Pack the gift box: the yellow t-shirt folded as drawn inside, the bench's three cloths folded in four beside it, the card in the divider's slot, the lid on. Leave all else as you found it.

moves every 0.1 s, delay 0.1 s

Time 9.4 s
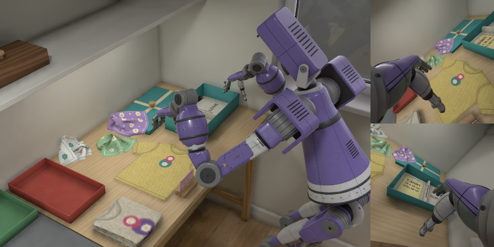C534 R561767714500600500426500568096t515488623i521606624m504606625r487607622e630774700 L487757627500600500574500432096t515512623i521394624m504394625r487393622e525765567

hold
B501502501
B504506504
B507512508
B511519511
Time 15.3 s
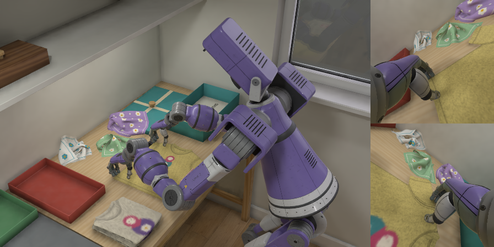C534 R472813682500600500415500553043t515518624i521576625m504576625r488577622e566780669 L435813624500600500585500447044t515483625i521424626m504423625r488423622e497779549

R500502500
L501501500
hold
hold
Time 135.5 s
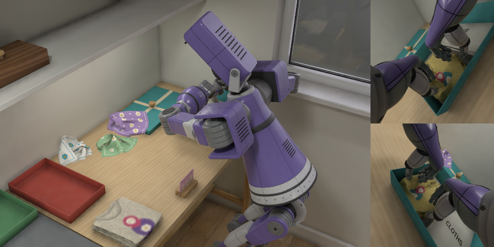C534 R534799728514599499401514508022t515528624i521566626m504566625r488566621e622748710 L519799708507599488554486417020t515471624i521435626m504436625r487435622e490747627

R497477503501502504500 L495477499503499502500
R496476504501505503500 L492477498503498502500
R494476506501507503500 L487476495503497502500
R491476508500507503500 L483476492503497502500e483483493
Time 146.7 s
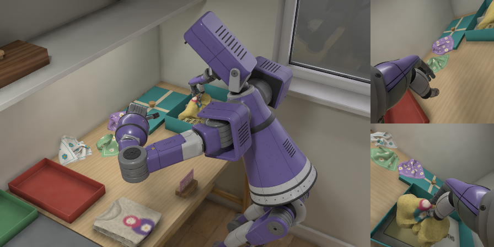C534 R515776724497600502415496553004t514530624i521549625m503549627r487547621e610751715 L448772629500600500547501412030t515476624i521431626m504431626r487431622e462726532

R499492501
hold
hold
hold
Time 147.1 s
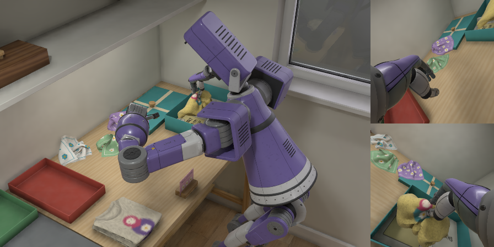C534 R515773724497600502415497553004t514530624i521549625m503549627r487547621e609750716 L448772629500600500547501412030t515476624i521431626m504431625r487431622e462726532

hold
hold
hold
hold
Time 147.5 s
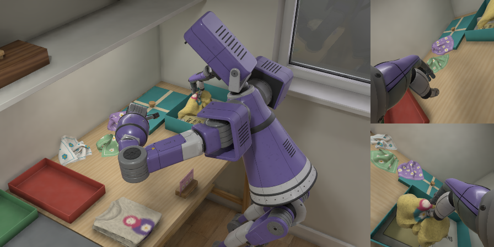C534 R515773724497600502415496553004t514530624i521549625m503549627r487547621e609750716 L448772629500600500547501412030t515476624i521431626m504431625r487431622e462726532

hold
hold
hold
hold
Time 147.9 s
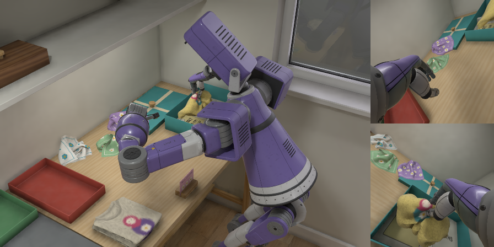C534 R515773724497600502415497553004t514530624i521549625m503549627r487547621e609750716 L448772629500600500547501412030t515476624i521431626m504431626r487431622e462726532

hold
hold
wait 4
R498494497 L498499497e501495498
R496488493 L496499493
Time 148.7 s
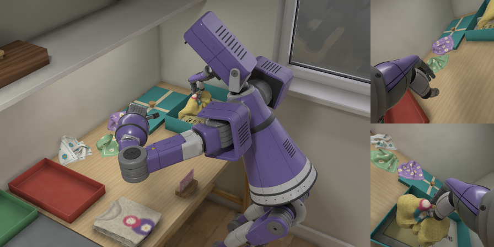C534 R515773724497600502415497553004t514530624i521549625m503549627r487547621e609750716 L448772629500600500547501412030t515476624i521431626m504431626r487431622e462726532

R494482489 L493498489
R491481486 L492498487
R489485482 L490497486
R486491478 L490498485
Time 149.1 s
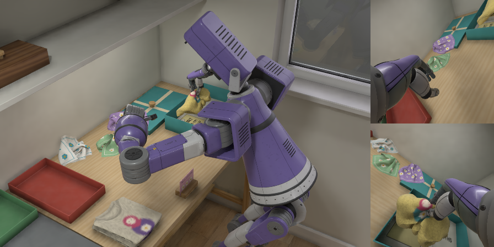C534 R513767720497600502415496553004t514530624i521549625m503549627r487547621e603750718 L446771625500600501547501412030t515476624i521431626m504431625r487431622e464724529

R484497474 L490498484
R481499469 L490498484
R478501464 L490499484
R476502460 L490499484
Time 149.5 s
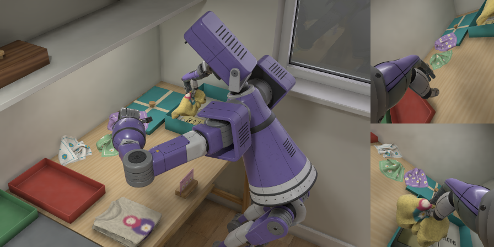C534 R506765709497600502415496553004t514530624i521549625m503549627r487547621e590754718 L442770619500600501547501412030t515476624i521431626m504431625r487431622e467723523

R475502458e455503497 L490499484
R475502457e456490501 L490499484
R475502456e456483502 L490499485
R476503457e456483498 L491499486
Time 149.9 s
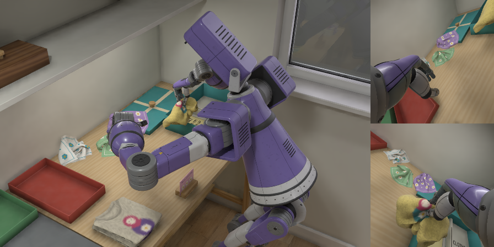C534 R496766692497600502415496553004t514530624i521549625m503549627r487547621e571756717 L437770612500600501547501412030t515476624i521431626m504431626r487431622e470722519

R478503460e459483495 L492499487
R479504463e462484493 L493500487
R482504468e467486491 L493500489
R486505472e473489491 L494500491
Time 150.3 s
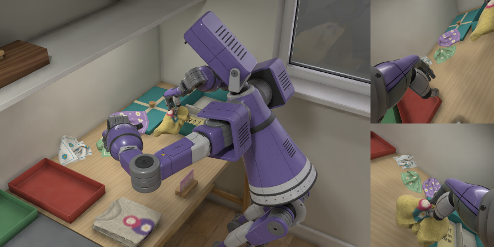C534 R487767677497600502415496553004t514530624i521549625m503549627r487547621e553749715 L434770607500600501547501412030t515476624i521431626m504431625r487431622e473722516

R490506478e480490494 L496500493
R492509482e485491496 L496500494
R494515485e490495496 L496500494
R495521485e492503494 L496501495
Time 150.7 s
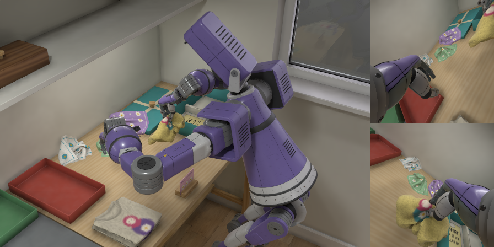C534 R482770665497600502415497553004t514530624i521549625m503549627r487547621e544744712 L432770603500600500547501412030t515476624i521431626m504431625r487431622e474722514

R496528485e495512491 L497503495
R496531486e497516490 L498503495
R497533488e499517491 L498502496
R498534489e501518491 L498503497
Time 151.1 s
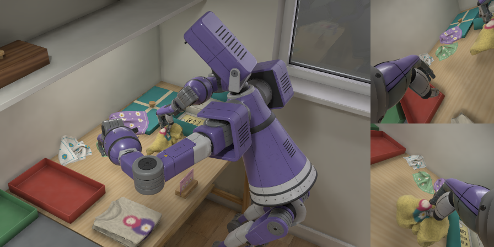C534 R479780659497600502415497553004t514530624i521549625m503549627r487547621e541748708 L430770601500600500547501412030t515476624i521431626m504431626r487431622e475721513

R498533491e502517492 L498502497
R499531492e503514493 L498502498
R500529495 L499503498
R500524497 L499503499
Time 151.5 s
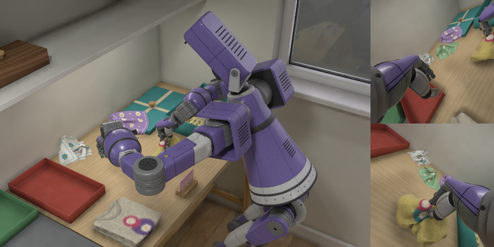C534 R479794655497600502415497553004t514530624i521549625m503549627r487547621e542755705 L430772600500600500547501412030t515476624i521431626m504431626r487431622e476721513

R500521499
R500518500 L500502500
R500516501 L500502500
R500516501 L501503500
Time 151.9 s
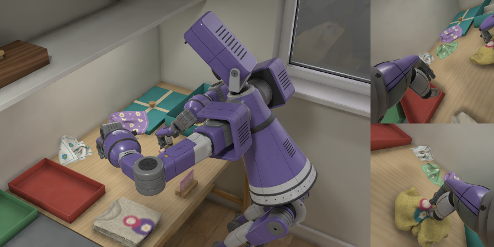C534 R479803654497600502415497553004t514530624i521549625m503549627r487547621e544759703 L429772600500600500547501412030t515476624i521431626m504431626r487431622e476721513

R500516500
R501515500 L500502500
R500514500 L499502500
R500513500 L500502500
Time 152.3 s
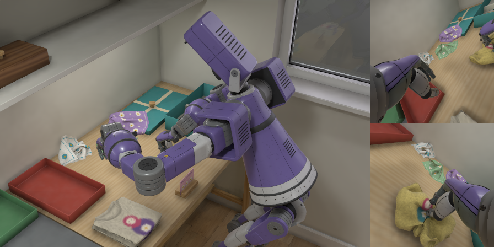C534 R479810654497600502415497553004t514530624i521549625m503549627r487547621e545762702 L430773600500600500547501412030t515476624i521431626m504431626r487431622e476722512

R500511500 L500502500
R500509500 L500502500
R500508500
R501506500 L500501500
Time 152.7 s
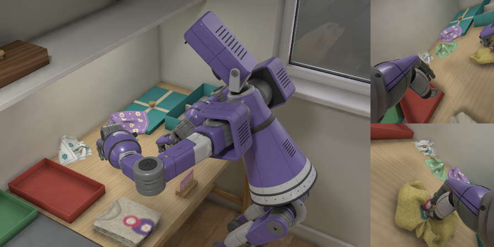C534 R479814655497600502415496553004t514530624i521549625m503549626r487547621e546763702 L430774600500600501547501412030t515476624i521431626m504431626r487431622e476722513

hold
R501505500
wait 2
Rt504531488i498485493m502493495r499504501 L499500501
Rt502509497i500507501m500513500r499516503
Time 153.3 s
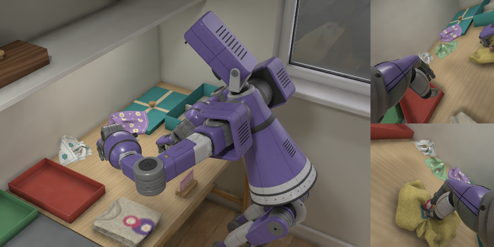C534 R479814654497600502415496553004t514530624i521549625m503549626r487547621e547764702 L430774599500600500547501412030t515476624i521431626m504431625r487431622e476722512

Rt501483501i500532502m500533501r498532502
Rt501472501i500536501m500535501r499535500
Rt501467500i499531499m501525499r501523498
R500502500t500475497i499521496m501514497r502510498
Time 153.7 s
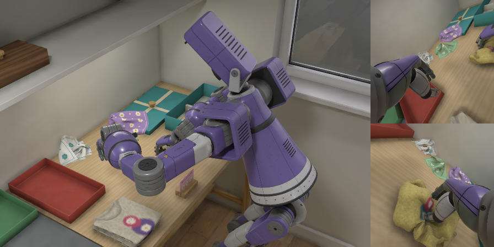C534 R479815654497600502415497553053t515513626i522580627m504582627r486581623e547764701 L429775600500600500547501412030t515476624i521431626m504431626r487431622e476722513

Rt500483496i499508498m500506498r502507499
Ri500502499
Rt500498500i500496501m500499500r500502500
Rt500511503i500494501m500497500r500495500
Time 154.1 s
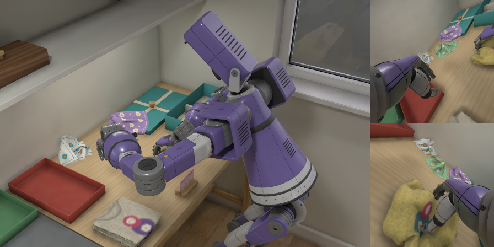C534 R479816654497600502415497553083t515493622i521591625m504590625r488590622e547764701 L429774600500600500547501412030t515476624i521431626m504431625r487431622e476722513

Rt500517503i500493501m500496500
Rt500517502i500494500
Rt500511501m500498500r500497500
Ri500498500m500497500r500496500
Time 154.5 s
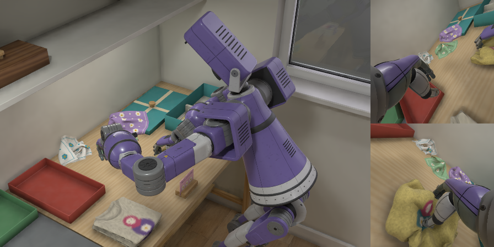C534 R479815654497600502415497553065t515506625i521584626m504587625r488585622e547764701 L430774600500600501547501412030t515476624i521431626m504431625r487431622e476722513

Rt500502500r500495500
Rt500501499
Rt500500499
Rm500499501r500498500
Rt500501500i500499500m500498500r500497500
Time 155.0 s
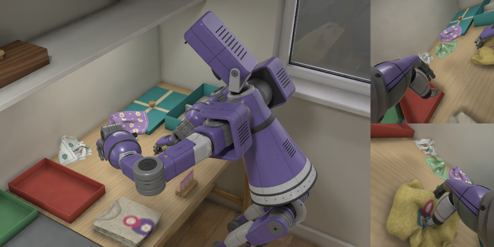C534 R479815654497600501415497553060t515508625i521582626m504584625r488580622e547764701 L429774600500600500547501412030t515476624i521431626m504431625r487431622e476722513

R500498500t500509500i500495500m500496500
R500493500t501521499i500488499m500493499 L501500502
R500487501500500500500t502533494i500482497m500489498r500498500 L502500504
R499482501t503531492i500481496m500487498r500494500 L502500507
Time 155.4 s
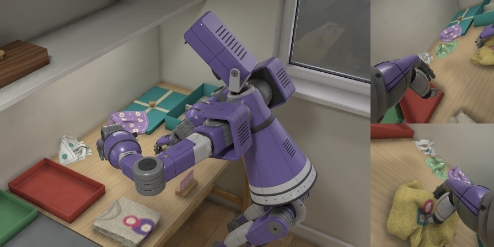C534 R479814654497600502415497553047t515516624i521577625m504580625r488577622e547764701 L430775600500600500547501412030t515476624i521431626m504431626r487431622e476722513

R499479501499500499500t502523492i500484496m500487498r500490500 L503500509
R500478500t500507498i500491498m500490499r500489499 L504500511
R500477501499500499500t499499501i500496500m500495500r500491499 L504500512
R500478501t499496502i500497501m500498501r500494500 L504500514
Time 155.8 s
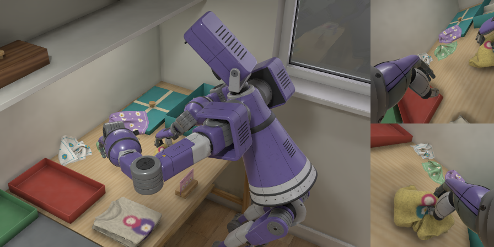C534 R479805655498600501415498553008t517540620i521561623m504564623r488566622e545761703 L431774604500600500547501412030t515476624i521431626m504431626r487431622e474722515

R499478502500499499500t499495502i500498501r500495500e494488505 L505500515
R499479503500497499500t499495502i500499501m500499501r500496500 L505501516
R499480507500495499500t500496502r500496500 L506501517500499500500
R498481513500492499500t500497501 L506502519500498500500
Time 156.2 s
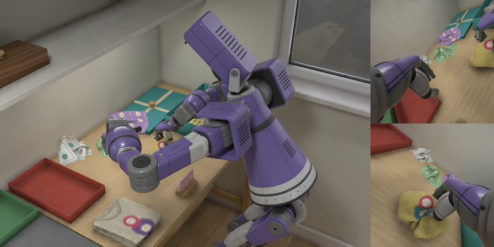C534 R478797655499600500414499551013t516534622i521561624m504563624r488560622e543757705 L433775610500600500547501412030t515476624i521431626m504431626r487431622e471724518

R497480522500490499500t500498501m500499500r500498500 L506503521500497500500e489501516
R496481529499490500500r500498500 L506504523500497500500
R496482536499490500500t499499500 L507505526500497500500
R495483542500489500500 L508506527
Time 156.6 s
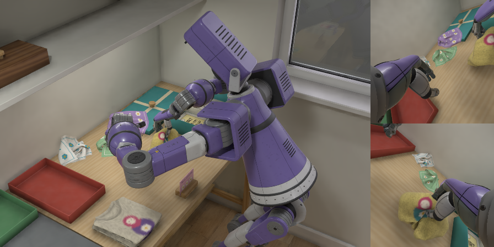C534 R477788665500600500408500538016t515530624i521560625m504562625r488557622e549750712 L435776619500600500551500414030t515476624i521431626m504431625r487431622e466725524

R495483544500490500500 L507506527500498500500
R495485543500491500500i500501501m500499501e526480517 L507506526500498500500
R496487538500493500500t500500501e521483513 L507506523500498500500
R496491530500494500500e514488508 L505504518
